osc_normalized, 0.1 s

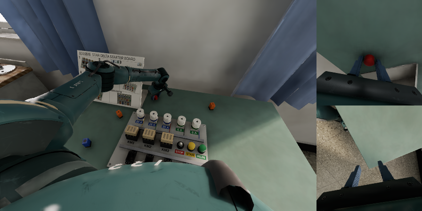R 300 -449 170, 0 1 -100, 100 0 0, 50. L 615 293 19, 16 27 -95, -89 46 -2, 37. Base. Head 25 47. Camera 102 34 549, 62 29 -73, 42 -91 0

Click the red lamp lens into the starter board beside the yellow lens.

[0.000, 0.000, 0.000, 0.000, 0.000, 0.000, 0.09, 0.000, 0.000, 0.000, 0.000, 0.000, 0.000, 0.99, 0.000, 0.000, 0.000, 0.000, 0.000]
